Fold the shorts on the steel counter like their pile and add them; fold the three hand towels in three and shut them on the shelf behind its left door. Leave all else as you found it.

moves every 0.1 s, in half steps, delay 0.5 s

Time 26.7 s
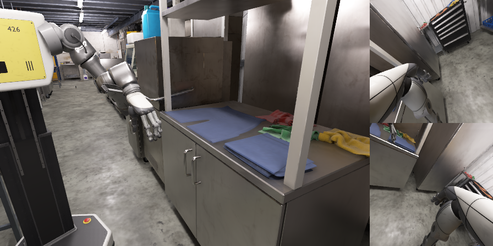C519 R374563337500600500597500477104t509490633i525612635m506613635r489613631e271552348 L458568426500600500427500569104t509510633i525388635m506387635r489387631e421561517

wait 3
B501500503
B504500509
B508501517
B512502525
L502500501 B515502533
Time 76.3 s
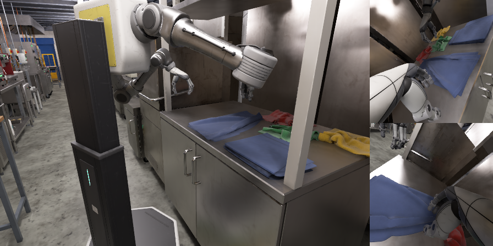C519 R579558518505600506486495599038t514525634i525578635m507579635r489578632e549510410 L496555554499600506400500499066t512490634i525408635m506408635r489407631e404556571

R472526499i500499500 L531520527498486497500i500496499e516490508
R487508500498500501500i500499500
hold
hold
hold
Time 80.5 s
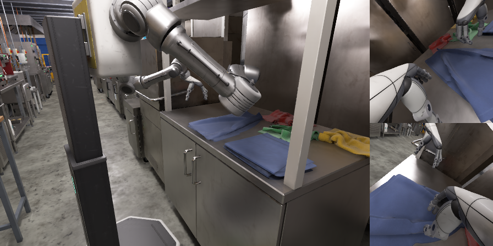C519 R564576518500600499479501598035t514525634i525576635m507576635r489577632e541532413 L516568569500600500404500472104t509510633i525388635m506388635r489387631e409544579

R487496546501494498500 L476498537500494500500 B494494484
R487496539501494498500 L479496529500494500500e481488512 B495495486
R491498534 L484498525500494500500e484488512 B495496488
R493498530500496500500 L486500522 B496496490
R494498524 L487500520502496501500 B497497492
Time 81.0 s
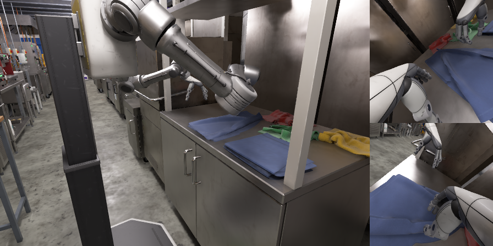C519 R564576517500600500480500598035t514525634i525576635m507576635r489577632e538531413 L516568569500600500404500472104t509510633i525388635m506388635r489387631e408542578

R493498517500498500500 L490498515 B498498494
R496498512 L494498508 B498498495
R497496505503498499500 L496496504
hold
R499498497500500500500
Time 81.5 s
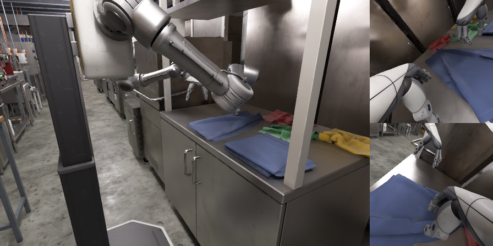C519 R564575517500600499480501598035t514525634i525576635m507576635r489577632e535529414 L516568569500600500404500472104t509510633i525388635m506388635r489387631e407539577

L499500497
hold
hold
R497498496
hold
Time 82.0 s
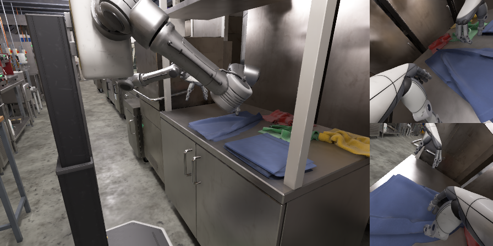C519 R564575517500600500480500598035t514525634i525576635m507576635r489577632e534529414 L516567569500600501404500472104t509510633i525388635m506388635r489387631e407538577

hold
hold
R493516496500494500500
R487534496500488500500
R484542496500484500500
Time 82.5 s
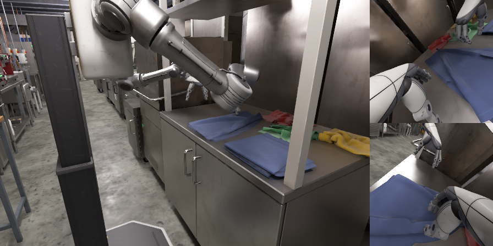C519 R564575517500600500480500598035t514525634i525576635m507576635r489577632e534529414 L516568569500600501404500472104t509510633i525388635m506388635r489387631e407539577

R486540497500484500500
R486540497500486500500
R485540495501486498500
R485540495501484498500
R486538497502486501500
R490522497500492500500
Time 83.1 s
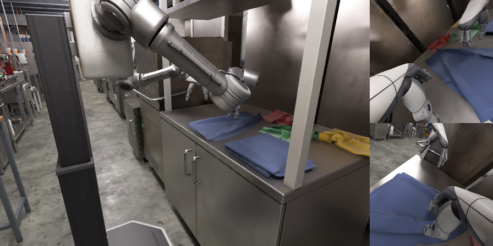C519 R562582517500600500473500596035t514525634i525576635m507576635r489577632e533530415 L516568569500600501404500472104t509510633i525388635m506388635r489387631e407539577

hold
R499498497500500500500
hold
hold
hold
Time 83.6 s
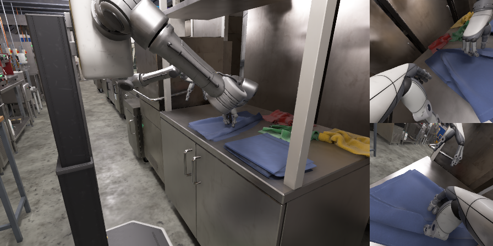C519 R559593517500600500460500591035t514525634i525576635m507576635r489577632e531532418 L516568569500600501404500472104t509510633i525388635m506388635r489387631e407539577

hold
R497498496
R498498495
hold
hold
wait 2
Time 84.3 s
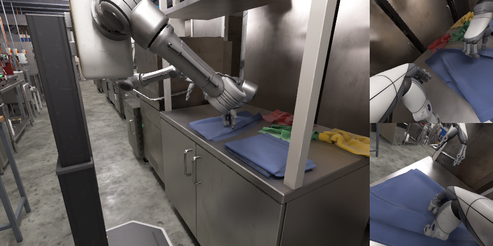C519 R558594517500600500459500591035t514525634i525576635m507576635r489577632e531532418 L516568569500600501404500472104t509510633i525388635m506388635r489387631e407539577

R499500497
hold
R496500498
R496500498
R499500497
R499500497
hold
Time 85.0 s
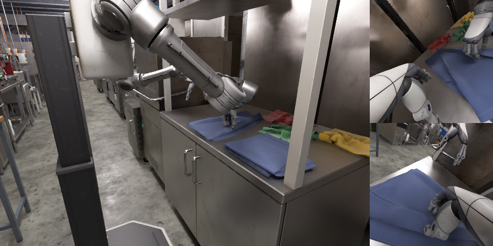C519 R558594516500600500459500591035t514525634i525576635m507576635r489577632e531532418 L516568569500600501404500472104t509510633i525388635m506388635r489387631e407539577

R499500497
R499500497
hold
R499500497
hold
hold
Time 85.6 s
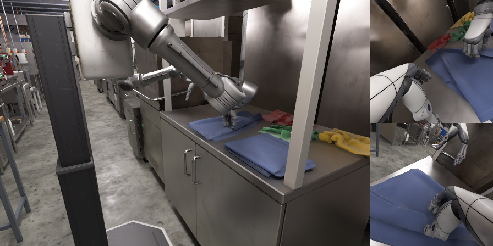C519 R558595516500600500459500591035t514525634i525576635m507576635r489577632e531532418 L516568569500600501404500472104t509510633i525388635m506388635r489387631e407539577

hold
Rt500503500i500496500m500497500r500496500
Rt501505500i500495500m500495500r500494500
Ri500495500r500494500
Rt501504500i500495500m500495500r500494500
Rt501504500i500495500m500495500r500494500
Ri500495500m500495500r500494500
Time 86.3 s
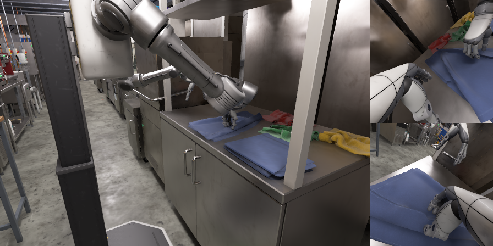C519 R558595516500600500459500591035t514525634i525576635m507576635r489577632e531533418 L516568569500600501404500472104t509510633i525388635m506388635r489387631e407539577

Rt501504500i500495500m500495500r500494500
R496500498t501504500i500494500m500495500r500494500
Rt501504500i500494500m500495500r500494500
R499500497t501504500i500494500m500495500r500494500
R499500497t501504500i500494500m500495500r500494500
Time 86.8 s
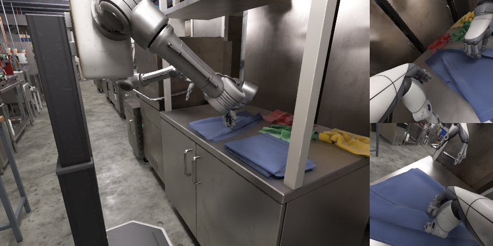C519 R558595516500600500459500591021t515531634i525568636m507569635r489568632e531533418 L516568569500600501404500472104t509510633i525388635m506388635r489387631e407539577

Rt501504500i500494499m500495500r500494499
R499500497t501504500i500493499m500495500r500495499
R499500497t501504500m500495500
Rt501504501m500495500
Rt501505500
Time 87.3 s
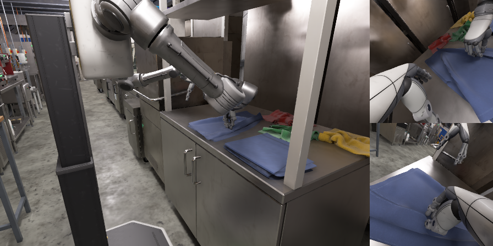C519 R558596516500600500459500591007t516537634i525559636m507561635r489558632e530533418 L516568569500600501404500472104t509510633i525388635m506388635r489387631e407539577

R499500497t501506500
Rt501506499i499499500
Rt502517494i497492497m499494497
R496500498t504530487i495484493m499490495
Rt505537480i494480490m499488493
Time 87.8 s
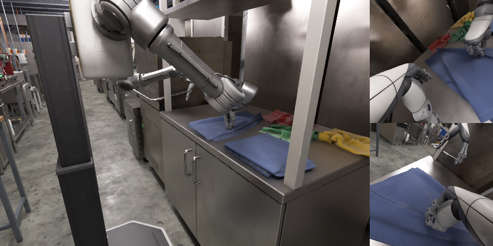C519 R558596516500600500459500591000t517542635i526553635m507553636r489551631e530533419 L516568569500600501404500472104t509510633i525388635m506388635r489387631e407539577

R499500497t505536481
Rt504535482
R499500497t504532483
Rt504531483m500497498
Rt504530483
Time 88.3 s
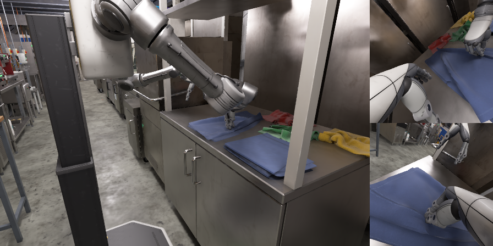C519 R558597516500600500459500591000t518546635i525553635m506551636r489551631e530533419 L516568569500600501404500472104t509510633i525388635m506388635r489387631e407539577

Rt504530483
Rt504530483m500498499
Rt504530483
Rt504530483
Rt504530483
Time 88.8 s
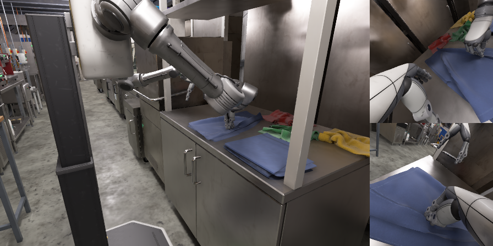C519 R558597516500600500459500591000t519551633i527556636m505543631r489551631e530533419 L516568569500600501404500472104t509510633i525388635m506388635r489387631e407539577

R499490497t503525486i493481491m500501500r500503501
R498478499t499505496i497496497m501513503r499512502
R498476499502498501500t496481501i498515501m502527505r500525502
Rt496477502i496521500m502530506r500517500
R499496497500500500500t496475503m501520504r500508498
Rt498486501i499509499m499511500r500506498
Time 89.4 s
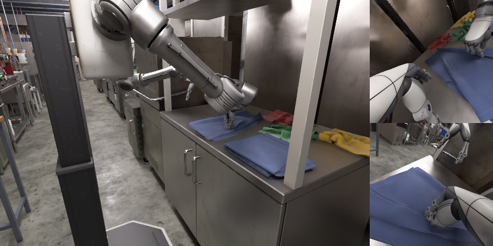C519 R558597516500600500459500591000t519551633i527556636m506543631r489551631e530533419 L516568569500600501404500472104t509510633i525388635m506388635r489387631e407539577

Rt499493500
Rr500504500
hold
hold
hold
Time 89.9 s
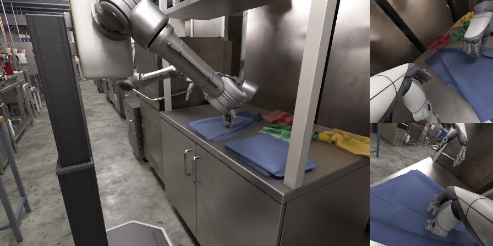C519 R558594517500600500458500591027t515531634i525574636m508572636r489573632e531532418 L516568569500600501404500472104t509510633i525388635m506388635r489387631e407539577

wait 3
R499504497
R499512497
R498516499
R498516499
hold
R497500496500502500500
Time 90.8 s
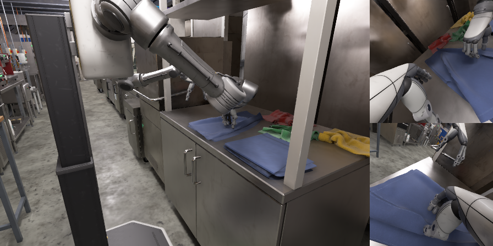C519 R558594517500600500458500591037t514524634i525577635m507578635r489578631e531532418 L516568569500600501404500472104t509510633i525388635m506388635r489387631e407539577

hold
hold
hold
R498500499
R498502499
